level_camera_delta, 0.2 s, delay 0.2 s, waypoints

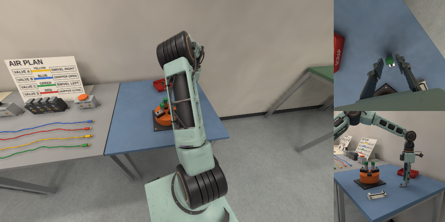R 160 510 649, 0 100 0, 94 0 -35, 44. Base. Camera 1390, 0 74 68, 100 0 0

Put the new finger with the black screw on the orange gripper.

R500500500500500500456
